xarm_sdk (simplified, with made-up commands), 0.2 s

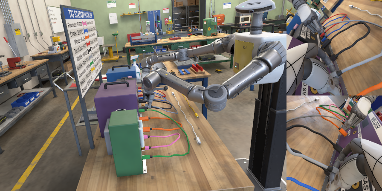R 730 -219 121, 17 0 -99, 9 100 2, 4, tips 17 36 122, 19 64 122, 7 48 68, -11 47 60. L 733 53 125, 17 0 -99, -4 100 -1, 4, tips 18 -37 122, 20 -65 122, 7 -49 68, -11 -47 60. Base. Camera 778 1216 650, -1 -93 -36, -99 5 -9
right.set_servo_cartesian([729.8, -219.4, 121.3, 179.1, 9.5, 174.7])
right.set_gripper_position(29)
right.move_thumb(17.3, 36.4, 122.5)
right.move_index(18.8, 64.1, 122.3)
right.move_middle(6.9, 48.2, 67.9)
right.move_ring(-10.7, 47.1, 60.2)
left.set_servo_cartesian([732.7, 53.3, 124.7, -179.6, 9.8, -177.4])
left.set_gripper_position(31)
left.move_thumb(17.5, -37.1, 121.7)
left.move_index(20.1, -65.1, 122.4)
left.move_middle(6.7, -49.0, 67.5)
left.move_ring(-10.8, -47.0, 60.2)
base.move(0.0, 0.0, 0.0)

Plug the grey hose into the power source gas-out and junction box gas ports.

right.set_servo_cartesian([730.6, -219.7, 120.5, 179.1, 9.7, 174.7])
right.set_gripper_position(0)
right.move_thumb(19.3, 56.4, 113.5)
right.move_index(22.5, 47.2, 114.3)
right.move_middle(6.9, 48.0, 67.9)
right.move_ring(-10.7, 47.2, 60.2)
left.set_servo_cartesian([733.9, 52.4, 122.9, -179.6, 9.9, -177.4])
left.set_gripper_position(0)
left.move_thumb(19.3, -55.3, 114.3)
left.move_index(21.7, -50.9, 116.2)
left.move_middle(6.7, -48.2, 68.2)
left.move_ring(-10.8, -47.1, 60.2)
base.move(0.2, 0.0, 0.0)
